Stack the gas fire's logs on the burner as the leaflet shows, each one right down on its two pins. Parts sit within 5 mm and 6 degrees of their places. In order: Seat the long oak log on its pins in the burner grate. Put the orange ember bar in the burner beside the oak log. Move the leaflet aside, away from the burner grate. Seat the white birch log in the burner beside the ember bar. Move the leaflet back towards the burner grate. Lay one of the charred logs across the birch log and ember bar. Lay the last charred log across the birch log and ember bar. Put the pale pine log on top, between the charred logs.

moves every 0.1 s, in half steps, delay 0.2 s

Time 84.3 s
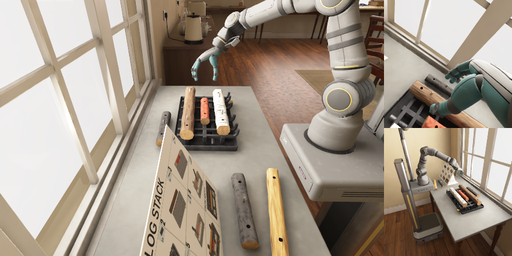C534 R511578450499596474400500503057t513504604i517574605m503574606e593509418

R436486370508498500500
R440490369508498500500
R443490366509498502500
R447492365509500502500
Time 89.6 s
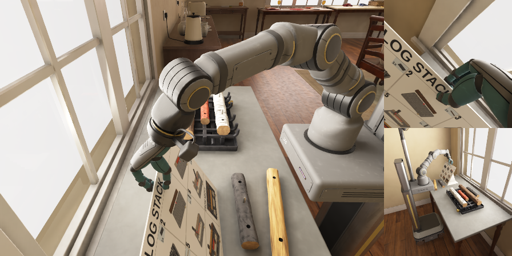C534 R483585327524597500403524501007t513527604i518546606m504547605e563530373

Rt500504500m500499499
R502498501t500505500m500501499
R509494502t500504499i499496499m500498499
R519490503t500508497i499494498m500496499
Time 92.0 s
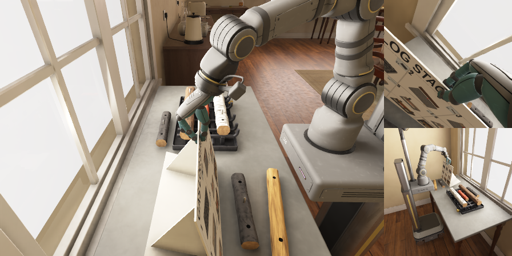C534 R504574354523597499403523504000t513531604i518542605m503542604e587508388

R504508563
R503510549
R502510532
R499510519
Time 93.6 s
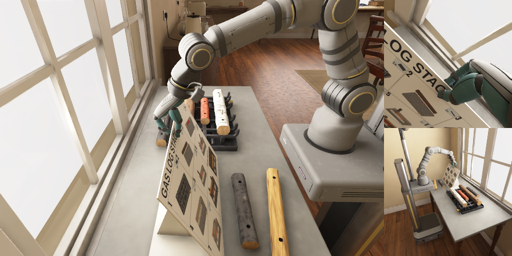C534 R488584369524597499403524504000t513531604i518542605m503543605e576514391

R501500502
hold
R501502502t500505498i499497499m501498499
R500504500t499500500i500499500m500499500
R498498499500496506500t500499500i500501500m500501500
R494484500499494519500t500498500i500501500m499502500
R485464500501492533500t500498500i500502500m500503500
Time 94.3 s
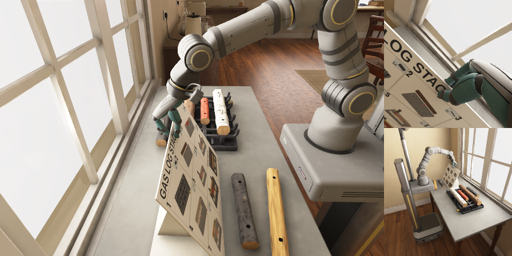C534 R487585369524597499403524504001t512530604i518543606m503543605e575514391

R476444502501494541500t501498500i500505501m500503500
R476432502499496535500t501493499i500513499m500510500
R484426502500500523500t500488499i501522497m500515500
R492436502t500484500i500521499m500518500
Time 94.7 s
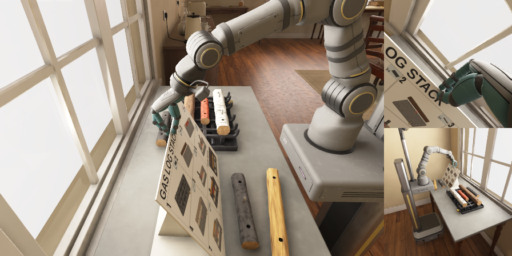C534 R484579369507600500400507500006t513527605i518544606m503546605e580511391

R498460501t500484500i500519499m501518500
R501482502500500500500t500490500i500510501
Rt500496500i500505500
Rt500499500
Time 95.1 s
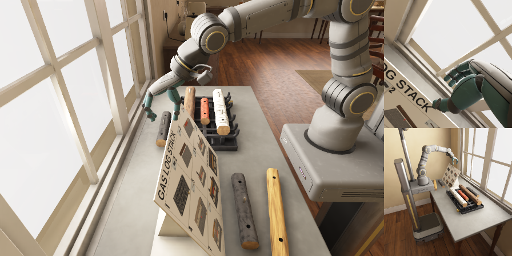C534 R483570369500600500400500501048t513509604i518569605m503569605e584510391

hold
R498500501
hold
B499497500
B497488500
R501498504 B494475500
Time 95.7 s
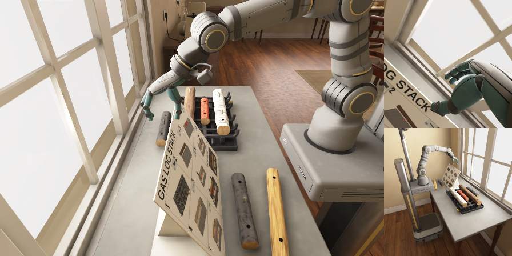C534 R482570369500600500400500500051t513508604i518571605m503571605e584510391

B492461500
B489450500
B487441500
B486437500
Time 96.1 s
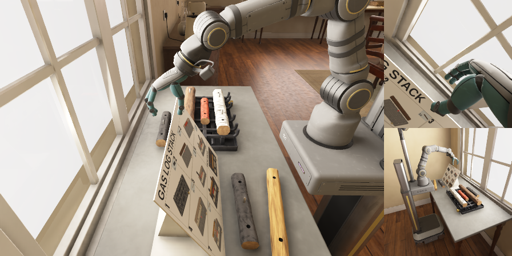C534 R485570380500600500400500500051t513508604i518571605m503571605e587510406

B486435500
B486436500
B486440500
B488448500
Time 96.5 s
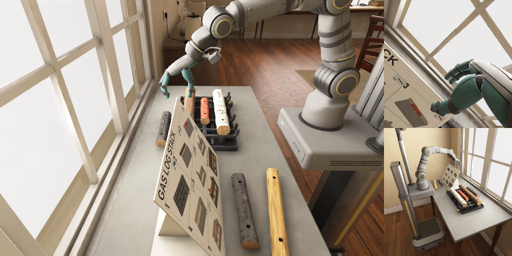C534 R491570405500600500400500500051t513508604i518571605m503571605e593510431

B491459500
B494472500
B497486500
hold
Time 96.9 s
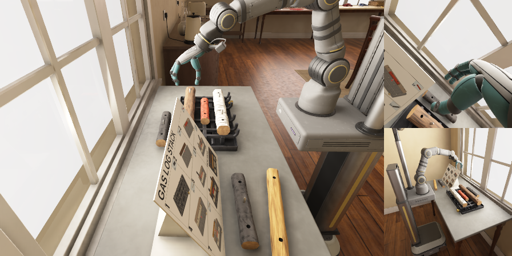C534 R496569424500600500400500500051t513508604i518571605m503571605e597510446

hold
hold
hold
R494510510498500501500
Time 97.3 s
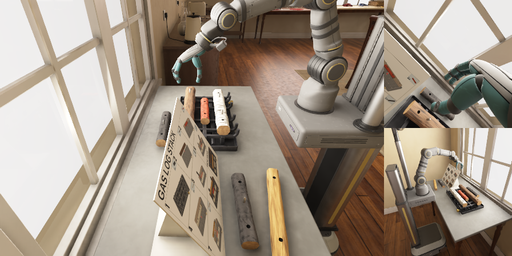C534 R497570427500600500400500500051t513508604i518571605m503571605e598510450

R486522518494500500500
R474548534492500500500
R462570550490500501500
R451592563490500501500
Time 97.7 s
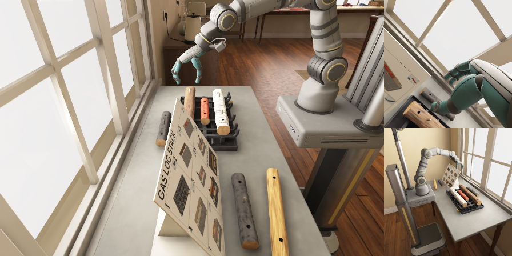C534 R495572428500600498400500500051t513508604i518571605m503571605e596510450

R444602571490500501500
R441606574490500501500
R441608574490500501500
R439608574492500500500
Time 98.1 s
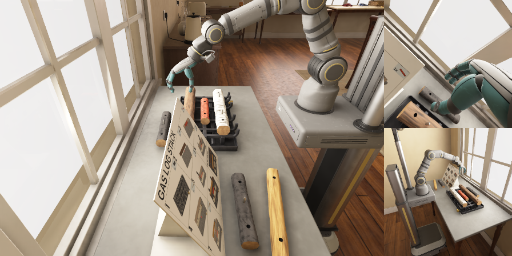C534 R489584437500600494400500500051t513508604i518571605m503571605e589514453

R439610574492500500500
R440608576490500501500
R440606576490500503500
R444600575488500501500
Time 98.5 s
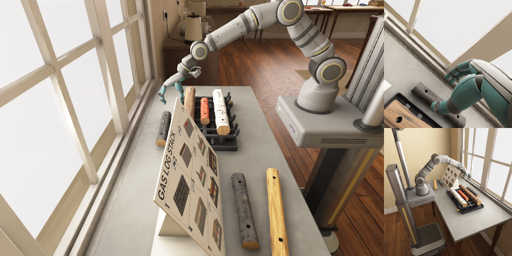C534 R479602448501599489400501500051t513508604i518571605m503571605e577525461

R448592568488500501500t500498500i500502500m500502500
R460574552490500501500t500493500i500507500m500507500
R476556533492500502500t500493500
R490532515
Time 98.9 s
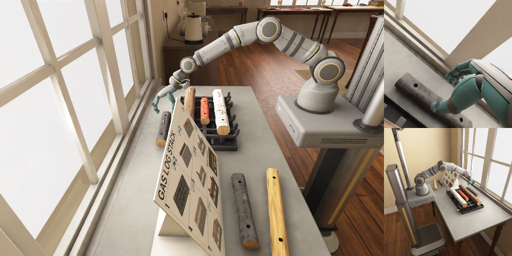C534 R469619460501598482400501500052t513507604i518571605m503571605e567542471

hold
hold
hold
hold
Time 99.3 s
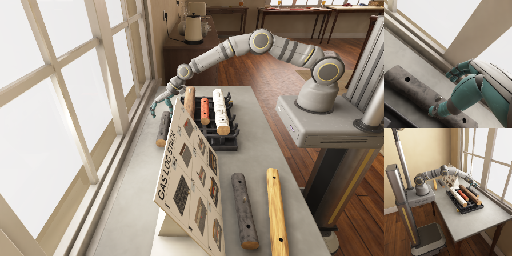C534 R466626464500598479400500500065t513501604i518578605m503578605e565551474

hold
R499498498
R501498496
hold
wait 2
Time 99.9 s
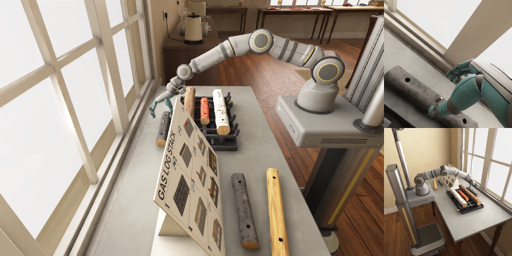C534 R466626464500598479400500500065t513501604i518578605m503578605e565551474

hold
R500514506
R499530513t500504500i500496500m500497500
R500552516t500506500i500494500m500495500
R500564515t500506500m500495500
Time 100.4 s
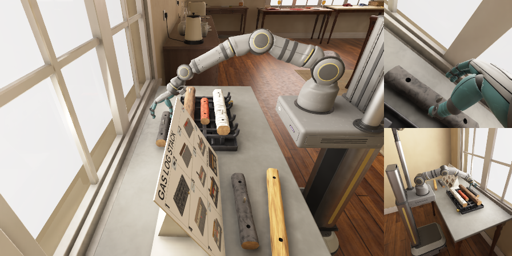C534 R466627464500598479400500500065t513501604i518578605m503578605e565551474

R501568510t500503500m500499500
R500564506t500507500i500495500m500498500
R501552504t500502500i500498500m500499500
R502538499t500500501i499500500m500498500
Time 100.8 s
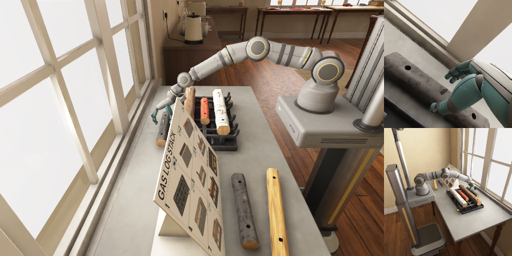C534 R466637466500598479400500500054t513506604i518572605m503574605e563558475

R500522500t500498500i500502500
hold
hold
hold
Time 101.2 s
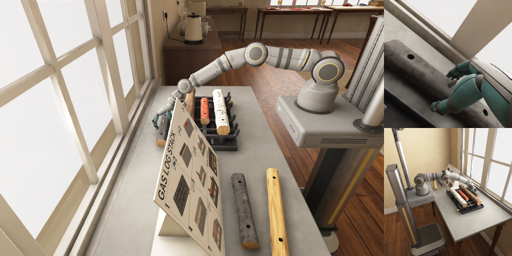C534 R466644466500598479400500500052t513508605i518571605m503572605e563563475

hold
Rt500505500i500494500m500495500
hold
Rt500505500m500495500
Rt500504500i500495500m500495500
Rt500499500i499500500m500495500
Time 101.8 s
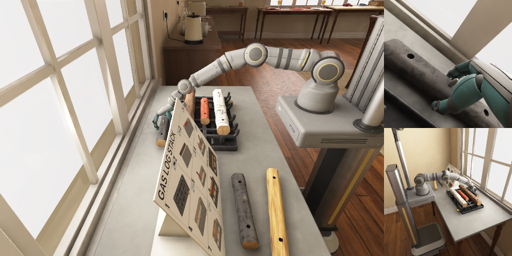C534 R466644466500598479400500500044t513511604i518567605m503568605e563564475

Rt500502500i500499500m500500501
Rt500509499i500495500m500499500
Rt501517498i500491499m500497499
R500494500t501518497i500490498m500496498
R500484500t501518497i499488498m500494498
R500466500m500493499
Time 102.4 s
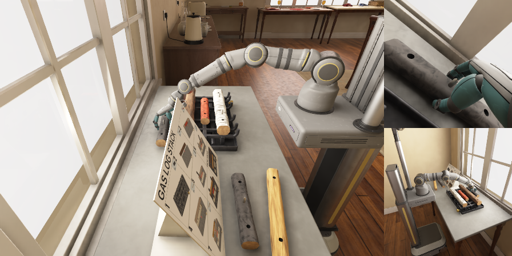C534 R466644466500598479400500500040t513513604i518565605m503566605e563564475

R500442500
R496414501500504500500
R488388501500510500500
R481382499499522498500
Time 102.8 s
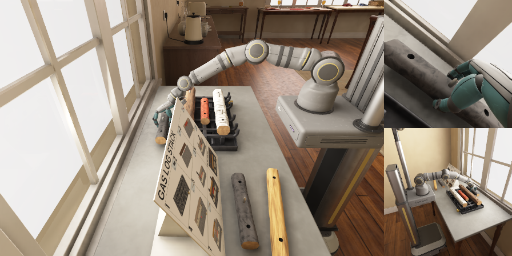C534 R466638466500598479400500500040t512513605i517565605m503565605e563560475

R476392496499532498500
R481416493500542500500
R492440492502546499500
R508458490502548499500
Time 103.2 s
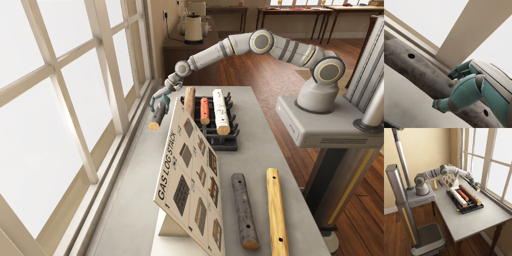C534 R463621466498598479401501512040t512513605i517565605m503565606e564550471

R525468491500550500500
R542474489501550502500
R559476488501550502500
R573478487500550500500
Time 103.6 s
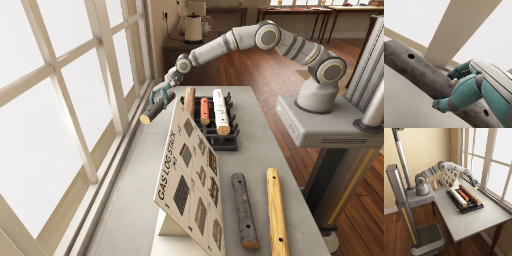C534 R464614464493598481408501539040t512513605i517565605m503565605e565542460

R586478487500550500500
R594478487500550500500
R600476488502548499500
R604476487501548498500
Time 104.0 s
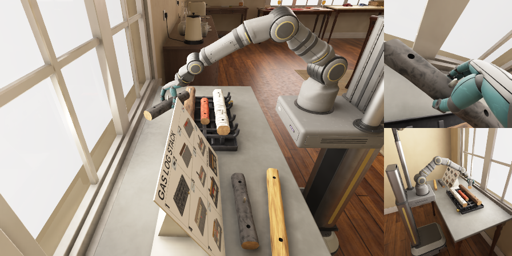C534 R476611462487598483422500563040t512513605i517565605m503565605e572531446

R608476487501550498500
R609476489499550498500
R609476489500548500500
R601480491500544500500
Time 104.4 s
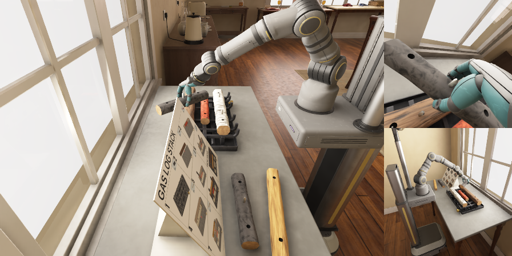C534 R495606460482598488445500584040t512513605i517565605m503565605e586522429

R591486492501538498500
R569496496501530498500
R547506498501520498500
R527512501501512498500
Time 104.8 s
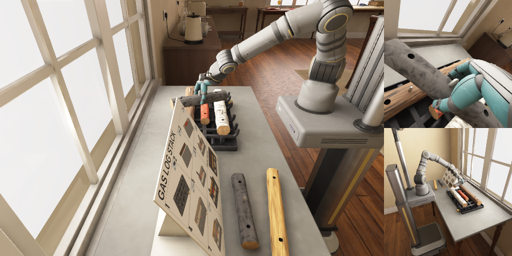C534 R509603458480598492464500593040t512513605i517565605m503565605e595520423

hold
R504504501
hold
hold
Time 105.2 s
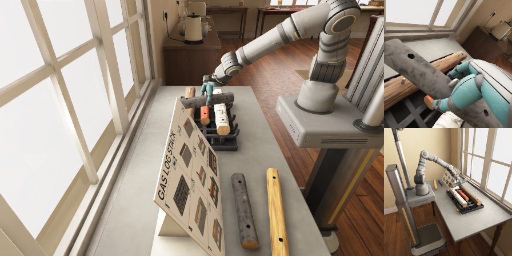C534 R513605458480598494471500596040t512513605i517565605m503565605e598520420

hold
hold
hold
R499500502
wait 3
R501512502
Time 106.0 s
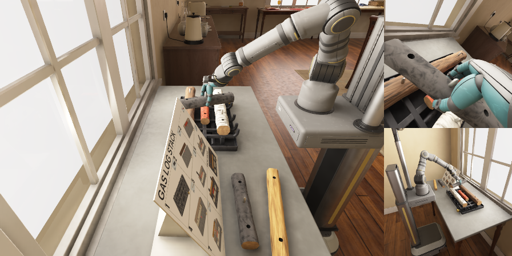C534 R513605458480598494471500596040t512513605i517565605m503565605e598520420

R501528502
R503538503
R501538502
R501532504
R501526502
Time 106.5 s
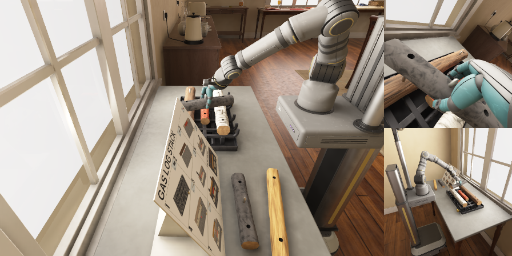C534 R513610458480598494471500596040t512513605i517565605m503565605e596522419

R501522502
R500520500
R501520502
R501522502
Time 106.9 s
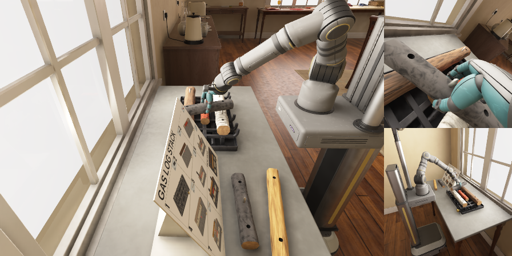C534 R513614459480598494471500596040t512513605i517565605m503565605e595524418

R501522502
R501520502
R501514502
hold
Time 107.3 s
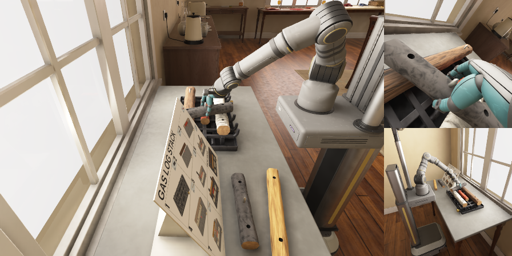C534 R513618459480598494471500596040t512513605i517565605m503565605e593526417

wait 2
R498500501t501509499i500494499m500497499
R498498501t499500500i500499500m500499500
Rt500499500i500501500m500501500
R499494502t500499500i500502500m500502500
R499484502t500499500i500502500m500503500
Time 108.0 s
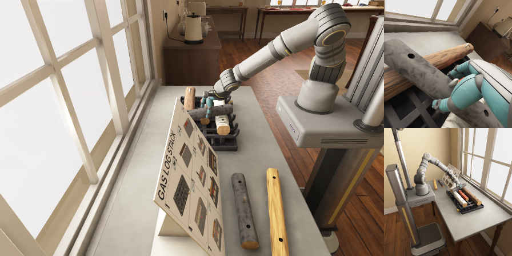C534 R513619458480598494471500596042t512511605i517565605m503565606e592527416

R501466502t501500500i500501500m500501500
R501436498500498500500t500495500i500506500m500506500
R502408491500496500500t500488500i500511500m500511500e544448532
R506390469499490498500t500490500i500510500e559440536
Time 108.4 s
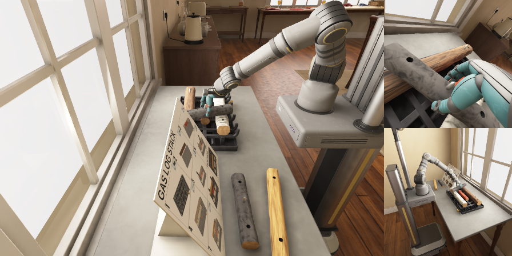C534 R513615458480598494471500596047t513509605i517568605m503569606e594524417

R512390445501482496500t500494500e570442537
R520410412501472496500t500499500
R526434389503464495500
R528458374502458493500
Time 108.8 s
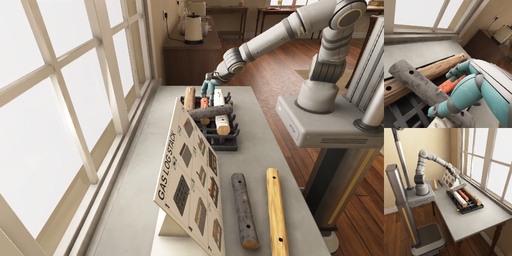C534 R515597451482598493462500593066t512500605i517578605m503578606e605515423

R530472366504454493500
R530484364504452493500
R530490366504450493500
R529494368504452493500
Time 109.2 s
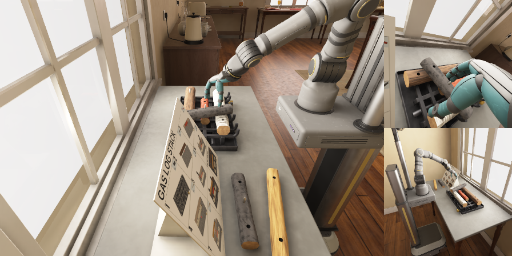C534 R519592432487599491443500583066t512500605i517578605m503578606e612512425

R529498370505452495500
R529502370505452495500
R529508370505450495500
R529514368507450494500
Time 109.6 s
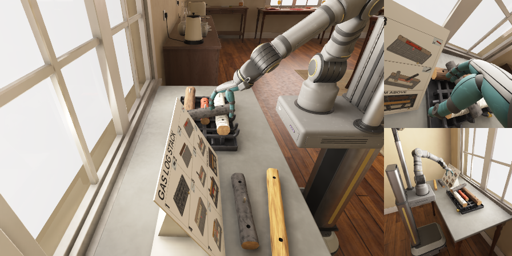C534 R525591410493599492423500564066t512500605i517578605m503579606e616511425

R529520368507452496500
R528528366507452496500
R529538368506454498500
R530550372506456498500
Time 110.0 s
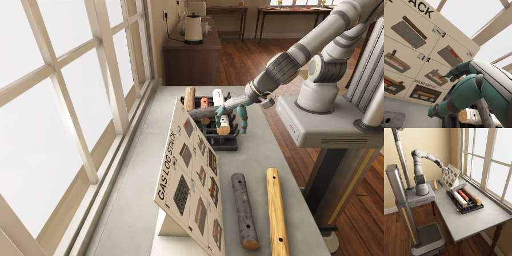C534 R530594385498600495407500537066t512500605i517578605m503579606e617515419

R527564379504458499500
R525584394504464499500
R519600410504470499500
R515612434502478499500
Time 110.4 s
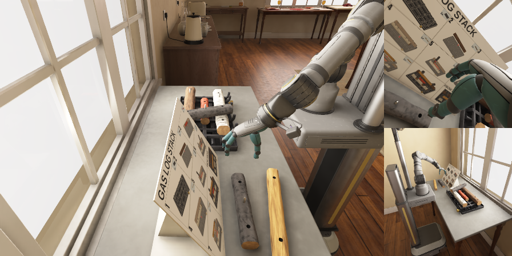C534 R535602367499600498401500516066t512500605i517578605m503579606e616520412

R509612456502486499500
R504594478500492500500
R502568491
R499538498
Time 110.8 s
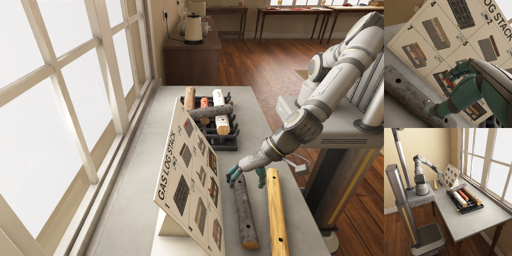C534 R537620356500600501400500504066t512500605i517578605m503579606e614530403

hold
hold
hold
hold
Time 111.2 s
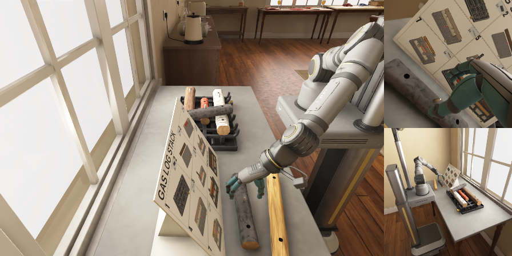C534 R537627355500600500400500503066t512500605i517578605m503579606e613536399

hold
hold
R499496502
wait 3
R503514510499500498500
R505530517t500501500i500498500m500498500
R506552523t500503500i500495500m500495500
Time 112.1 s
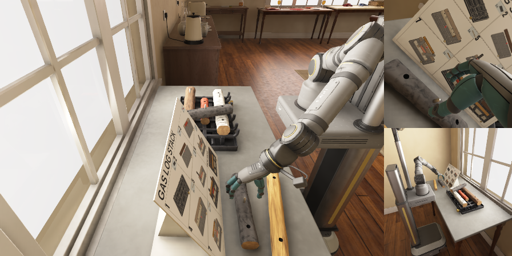C534 R537626355500600500400500503066t512500605i517578605m503579606e613536399

R506564523
R504568515t500503500i500496500m500495500
R503564510t500503500
R499552504t500503500
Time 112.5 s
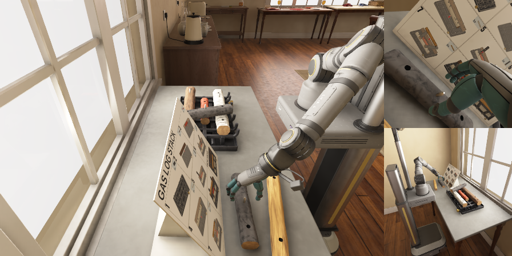C534 R538633357501600500400500503060t513502605i517574605m503575606e613538398

R499538504t500503500
R499520502498500501500t500499500
Rt500505500i500495500m500497499
R501502502t500499500i501500500m500499500
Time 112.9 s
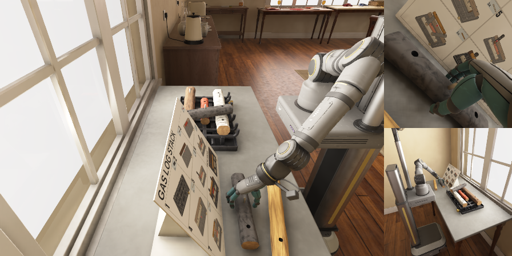C534 R538643359501600500400501503055t513505605i517572605m503572606e613544395

Rt500506500i500497500m500498500
Rt500500499i500502500m500501500
hold
Rt500502500i500495500m500495500
Rt500505500i500495500m500495500
